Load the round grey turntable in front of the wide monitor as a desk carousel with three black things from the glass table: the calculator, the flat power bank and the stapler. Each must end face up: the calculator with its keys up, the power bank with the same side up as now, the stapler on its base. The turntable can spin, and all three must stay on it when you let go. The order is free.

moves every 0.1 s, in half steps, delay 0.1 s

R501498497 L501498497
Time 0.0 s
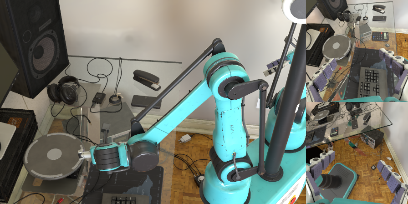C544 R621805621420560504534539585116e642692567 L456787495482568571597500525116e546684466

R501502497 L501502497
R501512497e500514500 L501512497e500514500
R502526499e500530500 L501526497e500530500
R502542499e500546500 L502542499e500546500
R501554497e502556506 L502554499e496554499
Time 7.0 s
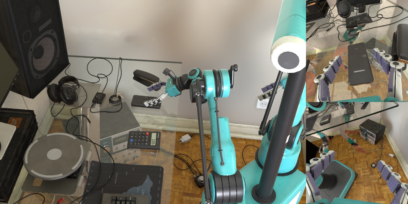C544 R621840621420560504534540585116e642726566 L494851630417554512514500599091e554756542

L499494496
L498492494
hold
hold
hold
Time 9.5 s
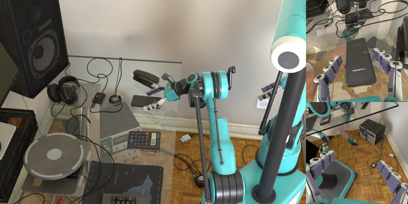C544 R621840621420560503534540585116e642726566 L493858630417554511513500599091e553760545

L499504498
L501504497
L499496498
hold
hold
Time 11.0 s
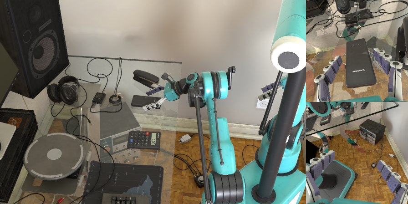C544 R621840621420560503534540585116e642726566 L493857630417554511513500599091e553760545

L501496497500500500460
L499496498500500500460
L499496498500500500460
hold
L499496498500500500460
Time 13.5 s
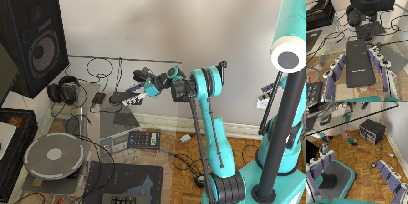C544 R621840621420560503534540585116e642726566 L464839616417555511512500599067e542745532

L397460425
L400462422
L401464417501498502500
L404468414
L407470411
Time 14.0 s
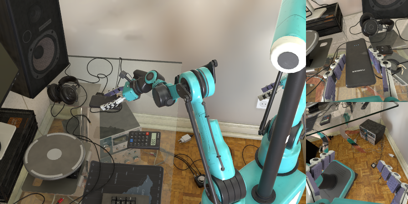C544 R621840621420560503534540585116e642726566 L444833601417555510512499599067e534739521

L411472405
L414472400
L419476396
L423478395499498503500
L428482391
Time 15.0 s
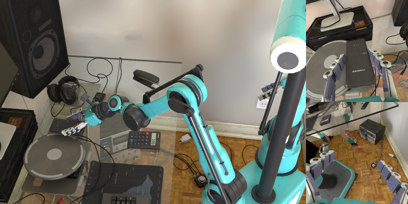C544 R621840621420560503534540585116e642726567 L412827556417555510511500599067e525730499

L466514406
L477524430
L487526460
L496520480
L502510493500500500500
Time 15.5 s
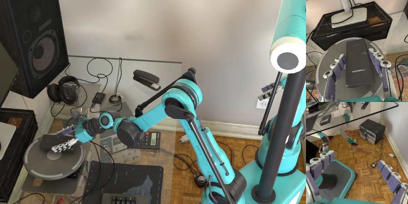C544 R621840621420561503534540585116e642726567 L407831542417555508510500600067e521731495

hold
hold
hold
L499496498
hold
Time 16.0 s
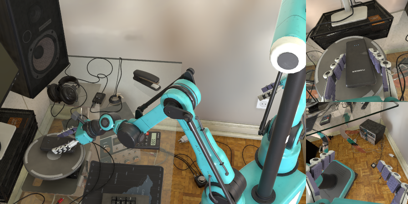C544 R621840621420561503534540585116e642726567 L407832542417555508510500600067e521731496

L501498497
L501502497
L501506497
L501508497
L503508497
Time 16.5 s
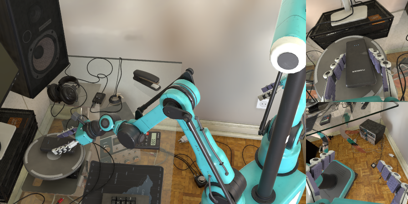C544 R621840621420561504534540585116e642726567 L407834542417555508510500600067e520731496

L503506497
L501506497
L499504498
L499504498
hold
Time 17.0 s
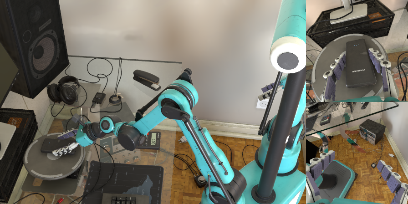C544 R621840621420561504534540585116e642726567 L407835542417555508510500600067e519732497

hold
hold
L501500497500500500510
L501500497502500499508
hold
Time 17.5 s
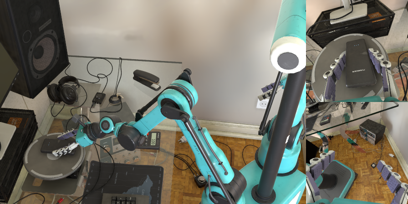C544 R621840621420560504534540585116e642726567 L407836542417555508510500600077e519733497

hold
hold
hold
hold
hold
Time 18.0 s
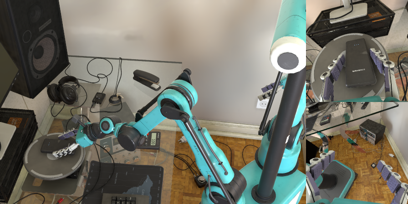C544 R621840621420561504534540585116e642726567 L407836542417555509510499600075e519733497

hold
hold
L502496499
hold
hold
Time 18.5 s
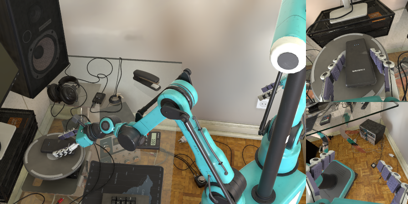C544 R621840621420561504534540585116e642726567 L407836542417555509510499600075e519732497

L501498497
hold
hold
L499490498
L500480500
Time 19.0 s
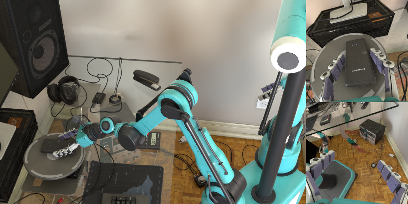C544 R621840621420561504534540585116e642726567 L407836542417555509510499600075e519732497

L501462510
L504450526498502501500
L510450556498506501500
L517460583499510503497
L524472610501514502500
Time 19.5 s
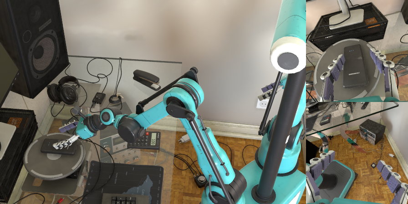C544 R621840620420560504534539585116e642726567 L409827550417555510513500599075e524730496

L530482623501514502495
L537490629501514502500
L541494630500516500497
L546496630500516500500
L551498626502516499500
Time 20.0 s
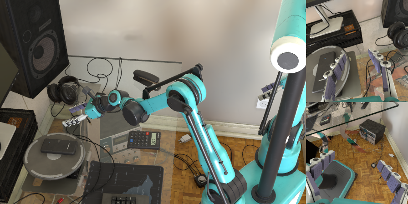C544 R621840621420561504534539585116e642726566 L417825581418554520524501597067e526733505

L556502625503514501500
L560504623503514501495
L564506622501514502500
L567506619500516500497
L572508615500516500500
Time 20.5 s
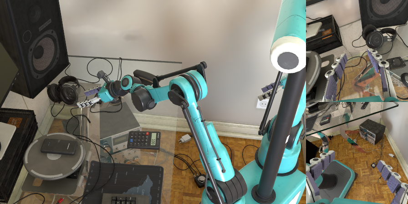C544 R621840621420561504534540585116e642726566 L429827605420554527533501594059e528738516

L577510611502516499500
L581512610502514499500
L584514607502514499500
L587516604500514500500
L590518601500514500500
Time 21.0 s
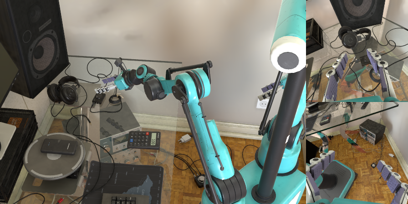C544 R621840621420561504534540585116e642726566 L447830629423554535542501591059e533744526

L594520597500514500500
L595522595502514499500
L598522592503514501500
L601524589502514499500
L604526583500512500500
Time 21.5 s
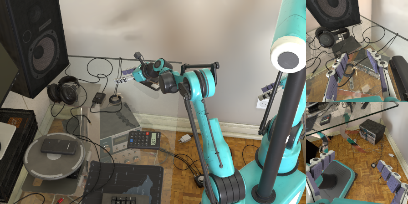C544 R621840621420561504534539585116e642726566 L467836650427553543551500586059e540751536

L604526579500512500500
L600524572500512500500
L590522563502512499500
L570516544
L545510527
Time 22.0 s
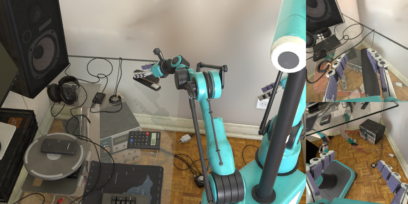C544 R621840621420561504534540585116e642726566 L488841666431553549558501582059e547759544

L523504511
L508500504500502500500
hold
hold
hold
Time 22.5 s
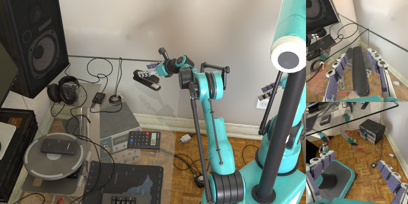C544 R621840621420560504534540585116e642726566 L491843667431553549559501581059e548761545

hold
hold
L499494496
hold
hold
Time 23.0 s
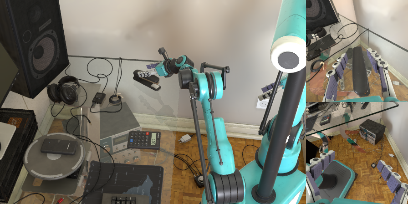C544 R621840621420560503534540585116e642726566 L490842667431553549559501581059e548760545

hold
L499496496500502500500
L498498494502504499500
L496506493502506499500
L495516491502506499500
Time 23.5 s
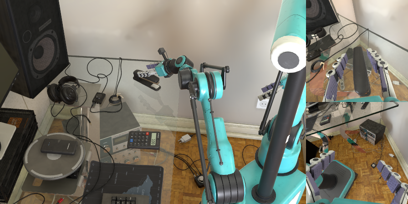C544 R621840621420560503534540585116e642726566 L490843667433553551561500580059e548760544

L494530496502506499500
L495538497
L496538499500502500500
L497532499
L499520498
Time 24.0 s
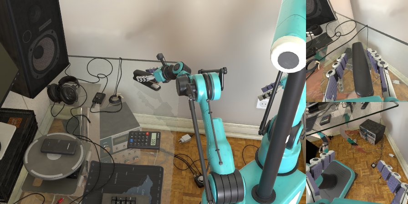C544 R621840621420561504534540585116e642726566 L489850667434553553562500578059e546764546

L499510498
hold
hold
hold
L501496497500500500460
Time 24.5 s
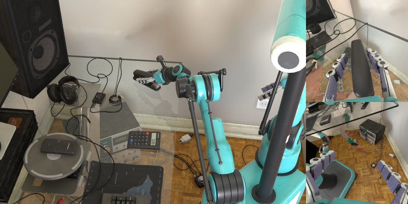C544 R621840621420560503534540585116e642726566 L489852667434553553562500578059e546765547

L501496497500500500460
L501496497500500500460
L499496498500500500460
L499496498500500500490
L499496498500500500490
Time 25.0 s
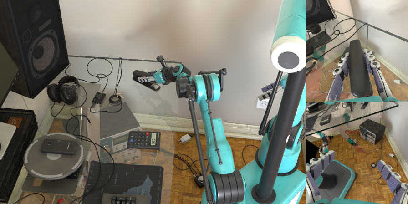C544 R621840621420560504534540585116e642726566 L489852667434553553562500578037e546765547

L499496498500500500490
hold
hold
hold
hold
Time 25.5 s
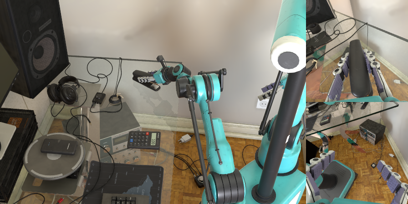C544 R621840621420560503534540585116e642726566 L489852667434553553562500578037e546765547

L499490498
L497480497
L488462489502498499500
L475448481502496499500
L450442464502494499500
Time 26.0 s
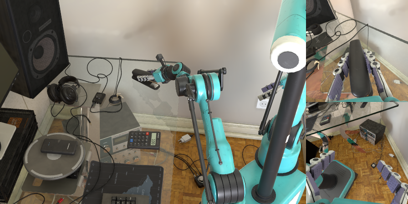C544 R621840621420560503534540585116e642726566 L487848666433553552562500579037e546762545

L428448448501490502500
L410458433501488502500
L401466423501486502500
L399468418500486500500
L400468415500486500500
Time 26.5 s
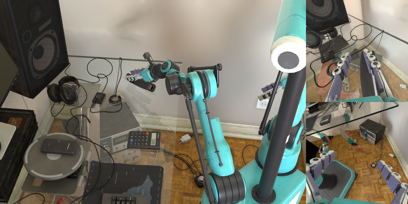C544 R621840621420560503534540585116e642726566 L469839652429553547555499584038e540753537

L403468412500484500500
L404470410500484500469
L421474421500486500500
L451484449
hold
